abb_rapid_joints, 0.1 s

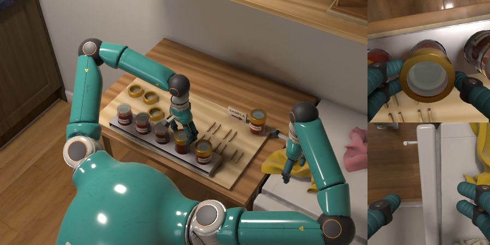R joints 132 103 -68 116 121 -111 49, 379 -336 213, 0 0 -100, 100 0 0, 63, tips 0 -41 146, 12 40 146, -12 40 147. L joints 151 62 -99 120 -60 76 160, 393 76 109, 0 -1 -100, 21 98 -1, 50, tips 0 33 145, 12 -34 147, -12 -34 147. Torso joints 364. Base. Camera -513 -597 1383, 55 40 -73, 56 -83 -4
T_ROB_R: MoveAbsJ [132.1,102.9,-67.7,115.6,121.2,-111.4,49.5], vmax, fine, tool0;
T_ROB_R: g_MoveTo 63.2;
T_ROB_R: Set_thumb [0.0,-40.7,145.8];
T_ROB_R: Set_index [11.5,39.6,146.4];
T_ROB_R: Set_middle [-11.5,39.5,146.5];
T_ROB_L: MoveAbsJ [150.7,61.6,-99.0,120.2,-60.1,75.5,159.7], vmax, fine, tool0;
T_ROB_L: g_MoveTo 50.3;
T_ROB_L: Set_thumb [0.0,33.4,144.9];
T_ROB_L: Set_index [11.5,-34.2,146.6];
T_ROB_L: Set_middle [-11.5,-33.7,146.7];
Set_torso [363.6];
Set_base [0.0,0.0,0.0];

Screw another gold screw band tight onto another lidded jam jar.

T_ROB_R: g_MoveTo 63.5;
T_ROB_R: Set_thumb [0.0,-41.0,145.8];
T_ROB_R: Set_index [11.5,39.5,146.4];
T_ROB_R: Set_middle [-11.5,39.9,146.6];
T_ROB_L: MoveAbsJ [150.4,61.7,-98.6,120.2,-60.2,75.8,157.9], vmax, fine, tool0;
T_ROB_L: g_MoveTo 35.3;
T_ROB_L: Set_thumb [0.0,-0.3,133.1];
T_ROB_L: Set_index [11.5,-5.4,138.7];
T_ROB_L: Set_middle [-11.5,-5.8,138.8];
Set_base [0.1,0.1,0.0];
